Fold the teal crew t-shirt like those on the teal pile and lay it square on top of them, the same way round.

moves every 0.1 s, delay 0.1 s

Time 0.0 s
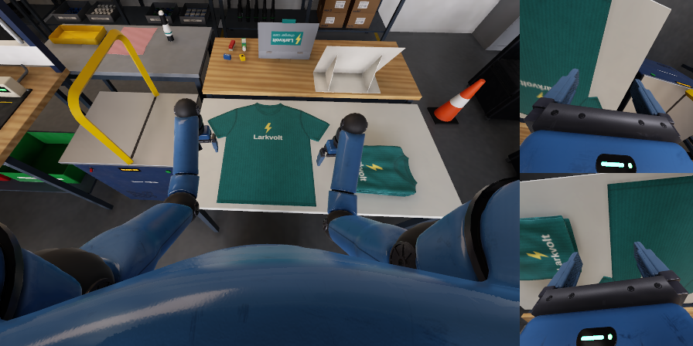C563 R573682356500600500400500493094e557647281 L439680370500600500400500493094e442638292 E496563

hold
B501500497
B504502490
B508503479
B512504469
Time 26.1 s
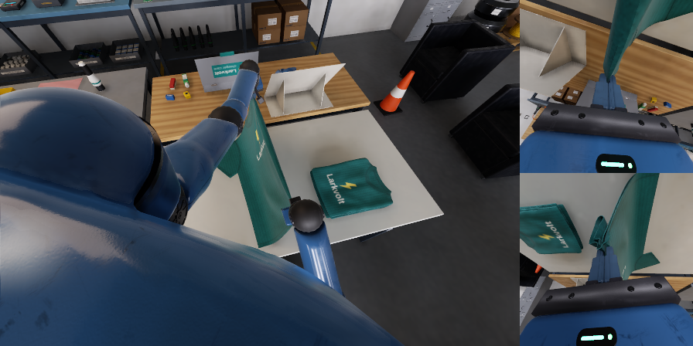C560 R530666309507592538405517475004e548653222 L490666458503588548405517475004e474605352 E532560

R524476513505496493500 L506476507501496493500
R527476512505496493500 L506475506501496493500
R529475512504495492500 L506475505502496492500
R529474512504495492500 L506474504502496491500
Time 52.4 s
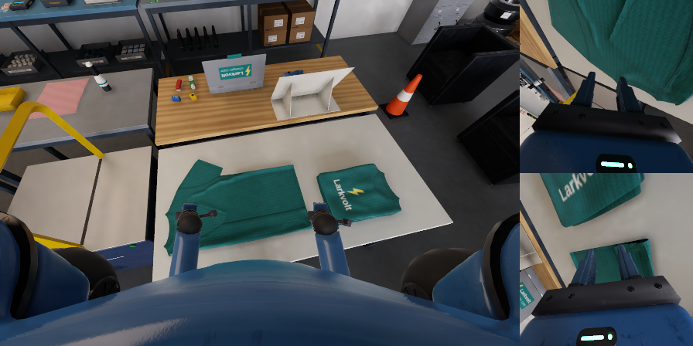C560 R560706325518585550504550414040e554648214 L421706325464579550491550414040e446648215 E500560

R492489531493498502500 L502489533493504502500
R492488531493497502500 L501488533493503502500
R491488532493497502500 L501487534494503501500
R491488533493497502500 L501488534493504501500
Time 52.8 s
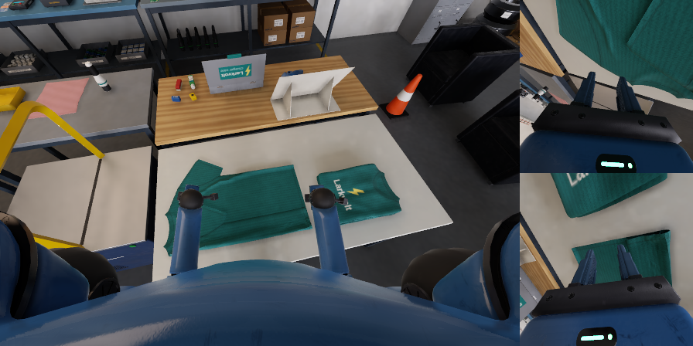C560 R557701338514590541506541409040e553652232 L421701340465583544485541410040e445652232 E500560

R491488533493497502500 L501488535493504501500
R492488533493497502500 L502487536493504501500
R491488532493497502500 L502487535493504502500
R491488532493497501500 L501487534494504502500
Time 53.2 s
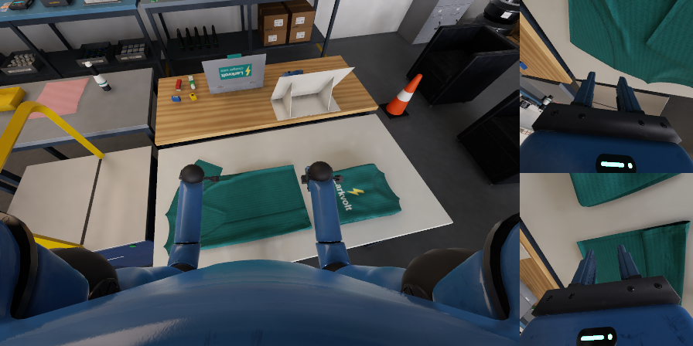C560 R553696353509594532510531405040e552653253 L422695356466586537478531407040e444653252 E500560

R492488532493497501500 L501487534494504501500
R492488531493497502500 L501487533493504501500
R492488531493498502500 L501488533494503501500
R492488530493498502500 L501488532494503501500
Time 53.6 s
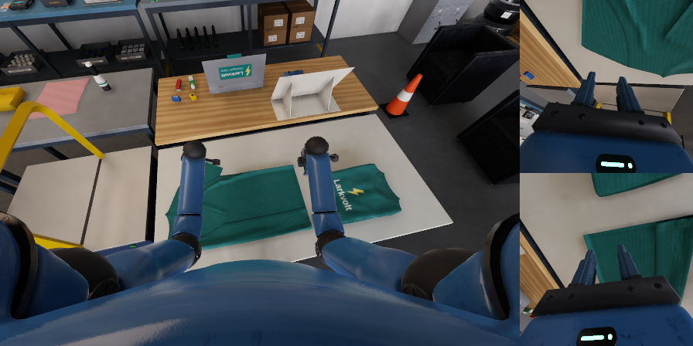C560 R549691367506597521513521403040e550649274 L422690371466589530472521406040e444650272 E500560

R492488529494497502500 L501488531494504502500
R493489528494497502500 L501489529494504502500
R493489526495498501500 L501489528495503501500
R493490525495498501500 L501489527495503501500
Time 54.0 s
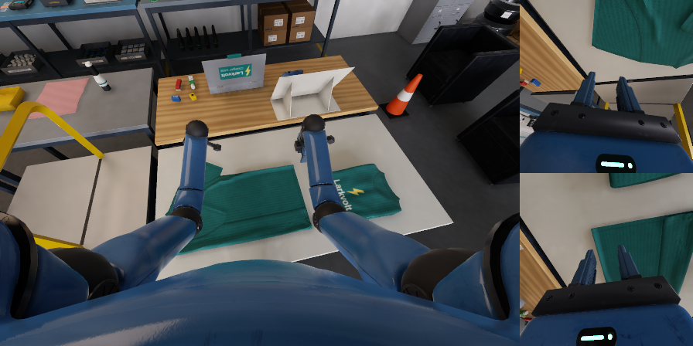C560 R546686380503599512517511402040e549640292 L423685385465591523467511406040e444642290 E500560

R494491523495498501500 L501490525495503501500
R495490521495498501500 L501491523496502501500
R495491520496498502500 L501491521496502501500
R495492518497499501500 L501492518497502501500
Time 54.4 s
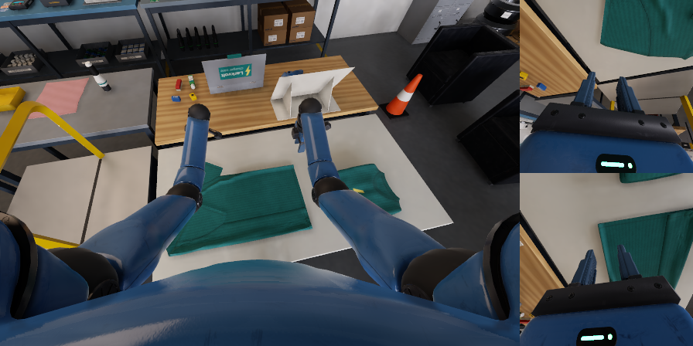C560 R543682391501600504520503402040e548629307 L423681396464592518463504407040e444632304 E500560

R496494514497499501500 L501493515498502500500
R498496508 L500496508
L500498502499500500500
R500499499
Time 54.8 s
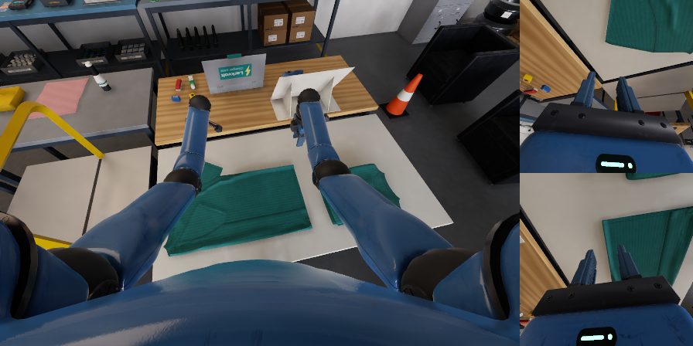C560 R542680396500600500521500402040e547620316 L423679401464592515461500408040e444625312 E500560

hold
hold
R500503500 L500503500
R500508500e500508500 L499508500e500509499
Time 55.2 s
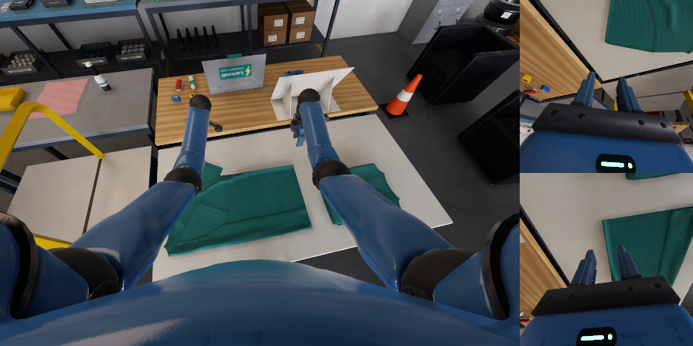C560 R542680396500600500521500402040e547620316 L423679401464592515461500408040e444624313 E500560

R500512500e500515500 L499512500e500516499
R500517500e500520500 L500517500e500520499
R500521500e500520500 L500521501e500521500
R500525499e500521500 L500525500e500522499
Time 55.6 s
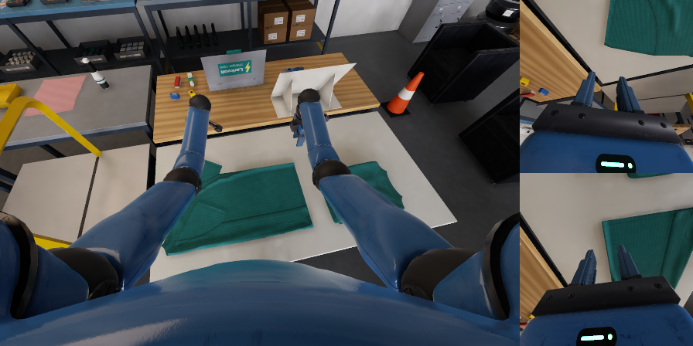C560 R542680396500600500521500402040e547619316 L423679401464592515461500408040e444623312 E500560

R500526500e500520500 L500525500e500521499
R500522500e500520500 L500523500e500521499
R500519499e500521500 L500520500e500521499
R500520499e500521500 L500519499e500521499
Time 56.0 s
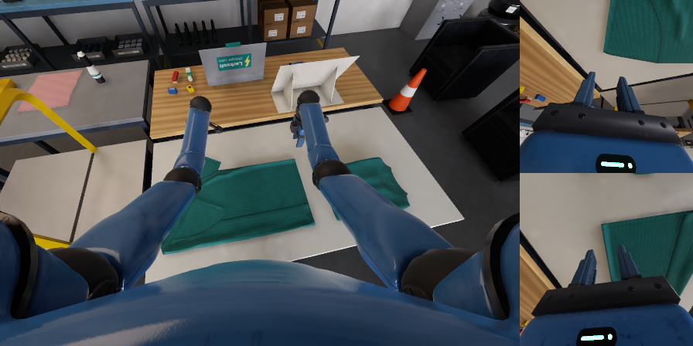C560 R542681396500600500521500402040e547619316 L423681401464592515461500408040e444623312 E500560

R500521500e500520500 L500520499e500521499
R500520500e500520500 L501521500e500521499
R500519500e500521500 L500519500e500521499
R500519499e500521500 L500519500e500521499
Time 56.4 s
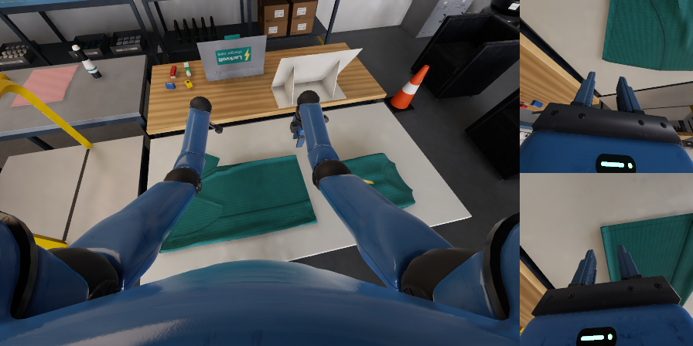C560 R542682396500600500521500402040e547619316 L423681401464592515461500408040e444623312 E500560

R500520499e500520500 L500520500e500521499
R500520500e500520500 L500520500e500521499
R500520500e500520500 L500520500e500521499
R500520500e500520500 L500519500e500521499
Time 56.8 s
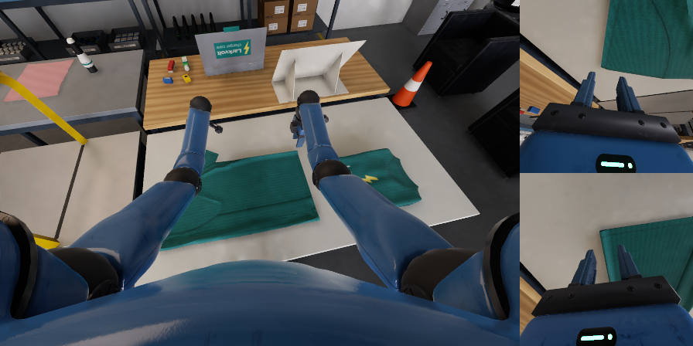C560 R542681396500600500521500402040e547619316 L423680401464592515461500408040e444623312 E500560

R500520500e500521500 L500519500e500521499
R500521500e500521500 L500521500e500522499
R500520499e500521500 L500521500e500522499
R500519499e500521500 L500519500e500521499
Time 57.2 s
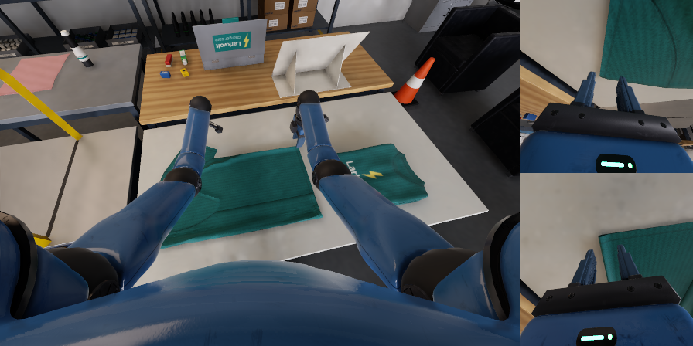C560 R542681396500600500521500402040e547619316 L423680401464592515461500408040e444623312 E500560

R500515499e500521500 L500515500e500521499
R500510500e500516500 L500510500e500517499
R500505500 L500505499
hold
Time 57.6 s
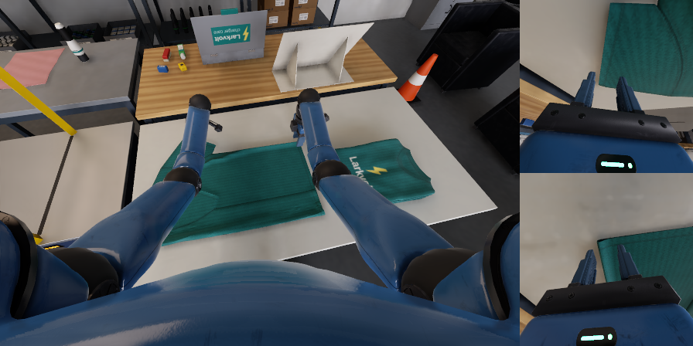C560 R542680396500600500521500402040e547620316 L423678401464592515461500408040e444624312 E500560

hold
hold
hold
hold
R500503500 L500503500
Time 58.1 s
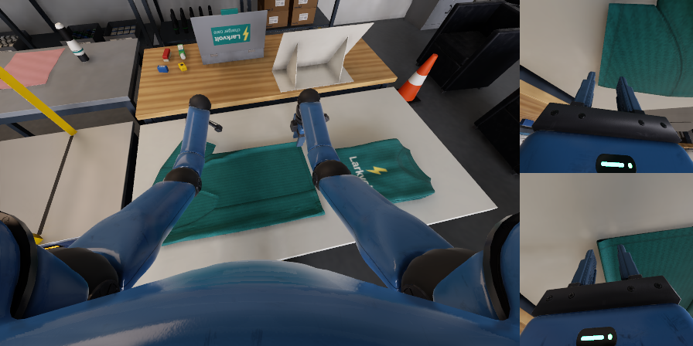C560 R542680396500600500521500402040e547620316 L423679401464592515461500408040e444624312 E500560

R500507500 L499507500
R500511501 L499510501
R500513501 L499512501501501500500
R499513501 L499512500
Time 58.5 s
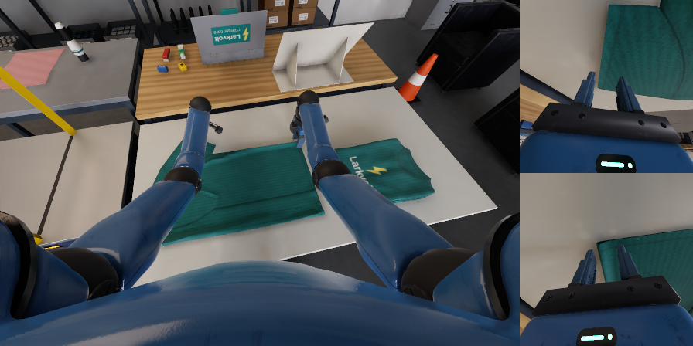C560 R542683396500600500521500402040e547620316 L423682402464592515461500408040e444624313 E500560

R499510501 L499511500
R500506501500500499500 L499508501
R500503500 L499505500
hold
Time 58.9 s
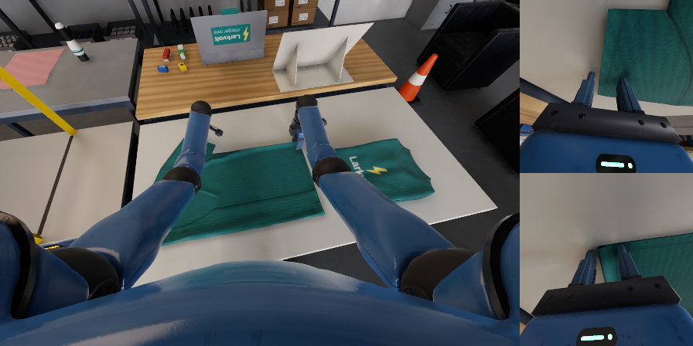C560 R541687397500600500521500402040e547618318 L423686402464592516461500408040e444624313 E500560

L500504500
R500504500
hold
hold
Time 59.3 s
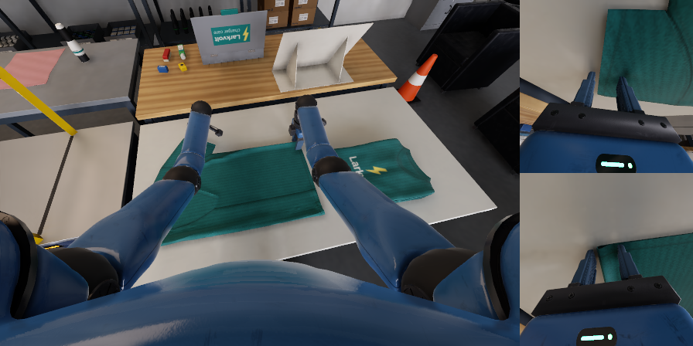C560 R541687397501600500521500402040e547618318 L423686402464592516461500408040e444624314 E500560

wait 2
R500504500500500501497 L500504499500500500497
hold
R500504499500500500500 L499504499
L499504499500500499497
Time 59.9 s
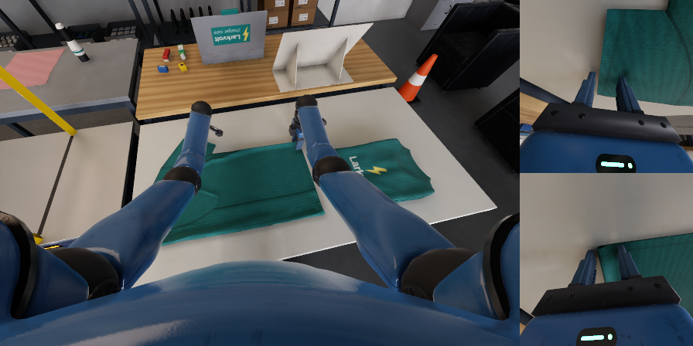C560 R541687397500600500521500402040e547618318 L423685402464592516461500408037e444624314 E500560

R500503499
R500503499500500500497 L499504499500500500497
R501504498 L499504498
R501503499500500500497 L499504498499500500497
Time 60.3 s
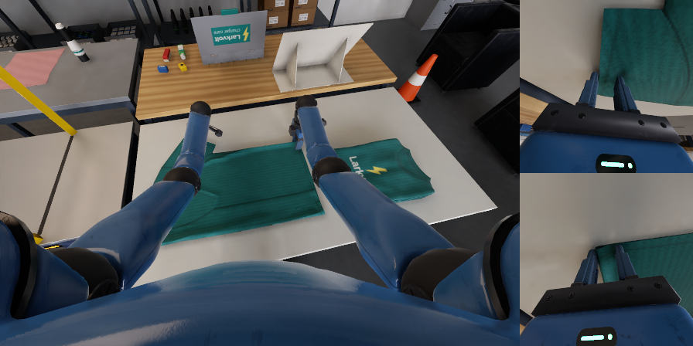C560 R541687396500600500521500402034e547619318 L422685402464592516460501408031e444624313 E500560

R500503498
R500504499500500500497 L500504499500500500497
L499504498
R500504499500500500497 L499504498500500499497
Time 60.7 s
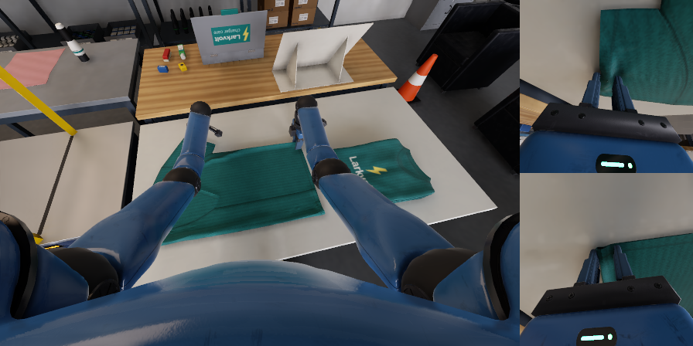C560 R541687396501600500521500402028e547619317 L422686401464592516461500408025e444625313 E500560

R501504498
R501504498500500501497 L500504499500500500497
L499505499
R500505499500500500497 L499505499500500500497
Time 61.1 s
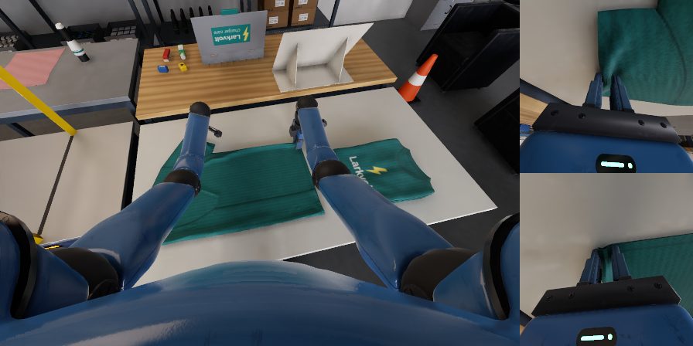C560 R542687395500600500521500402022e547620316 L422686401464592516461501408018e444626312 E500560

R500505498 L499504498
R500504499500500500497 L500505499499500500497
hold
R500504500500500500497 L500505500500500500497
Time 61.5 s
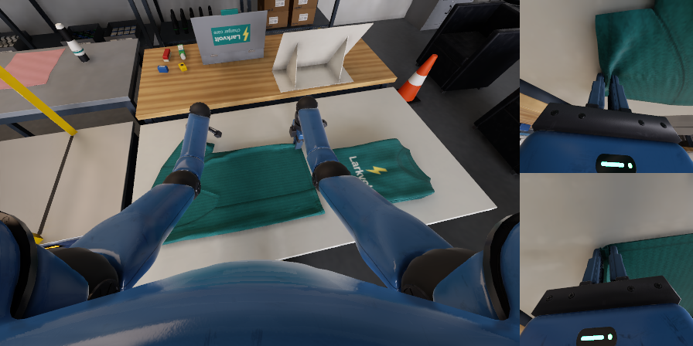C560 R542687395500600500521500402016e547621316 L422686401464592516461501408013e444626312 E500560

hold
R500504500500500500497 L500505500500500499497
hold
R500504500500500500497 L500505500499500500500
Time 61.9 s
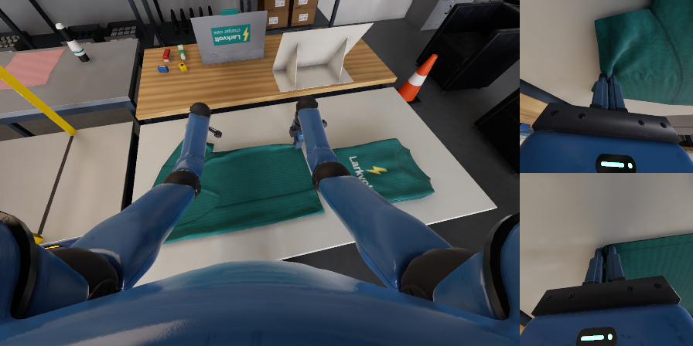C560 R542687395500600500521500402010e547621316 L422686401464592516461501408005e444626312 E500560

hold
hold
hold
hold
R500504501499500500497 L500505500500500500497
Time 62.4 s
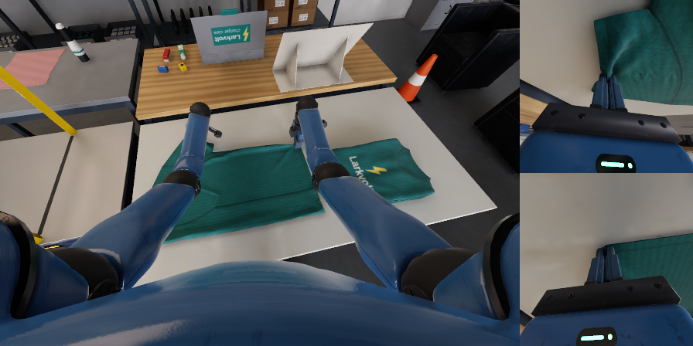C560 R542687395500600501521501402006e547621316 L422686401464592516461500408005e444626312 E500560

hold
hold
L500504500
R500502500501501501500 L499501500499500499500
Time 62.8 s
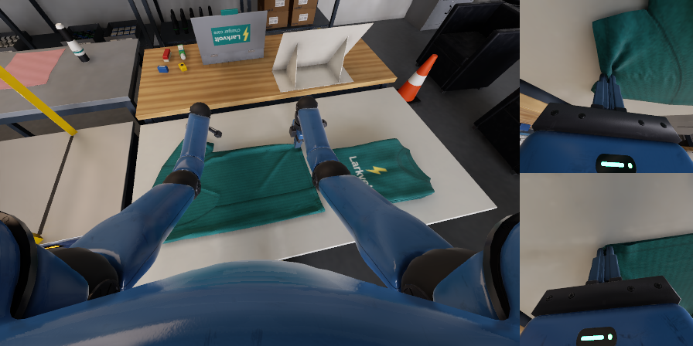C560 R542687395501600500521500402003e547621316 L422685401464592516461501408003e444626312 E500560

R500501500501501501504 L499497500
R500499499501500501500 L500493500500499499504
R500497499502500501500 L500490499
R501495498502500501500 L500488497501499500500
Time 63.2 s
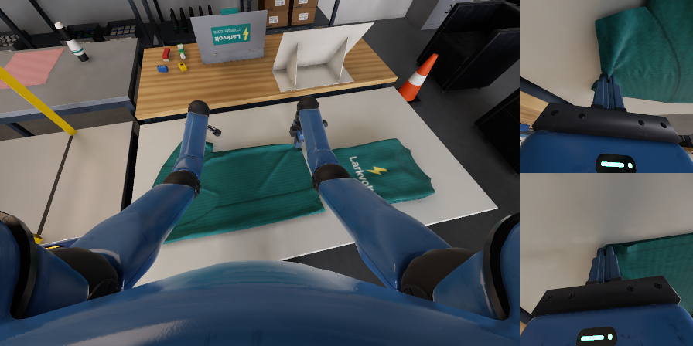C560 R542686394499600502521502402003e548622314 L422683400465592515462501408003e443626311 E500560

R501494498502500500500 L500487496501499499500
R500494498503500500500 L501486496502499498500
R500494498503500501500 L501485496503498498500
R500494498503500501500 L501485494503497498500
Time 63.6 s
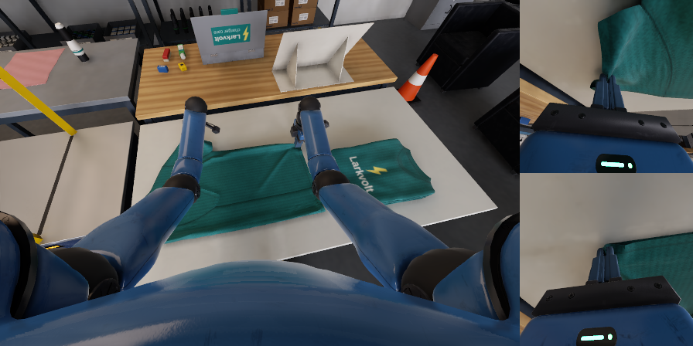C560 R542684394499600506521506402003e548626311 L422678398466593517463504407003e443628309 E500560

R501494497503500501500 L501484492503497497500
R501493497503500501500 L501484490504497497500
R501493496503500500500 L502484489505496497500
R500493495504500500500 L502484487506495496500
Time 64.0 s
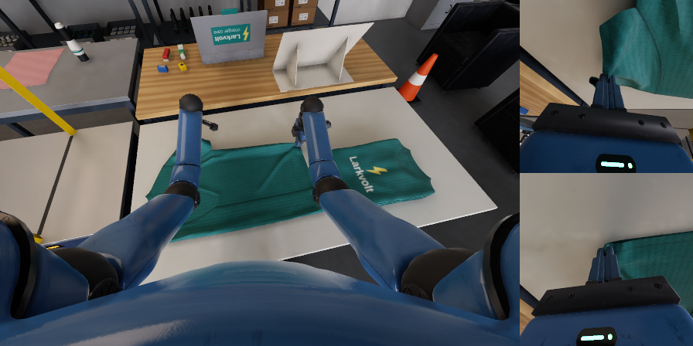C560 R542681392497599510520510403003e548629307 L422670395469593521468511406003e443632305 E500560

R500493494504500501500 L502484486506495495500
R501493494503500501500 L503484484507494495500
R502493493503500501500 L504484482508494495500
R502493493504500501500 L504485480508494496500
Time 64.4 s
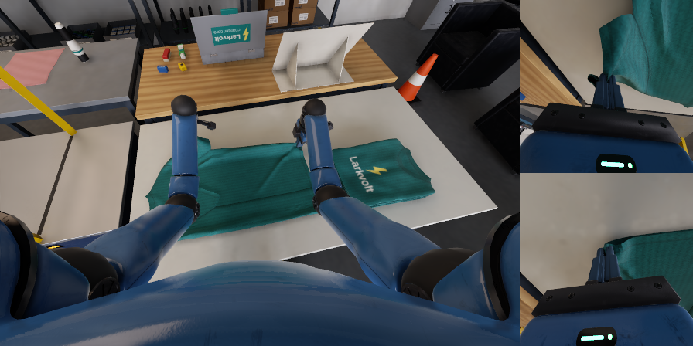C560 R543678390496599516520516403003e549633303 L424663388474592529477523405003e442637298 E500560

R501494492504500501500 L504486478508493496500
R501494491504500501500 L504487477509493495500
R502495491504500501500 L504488475510492495500
R502495490504500501500 L504489473510492496500
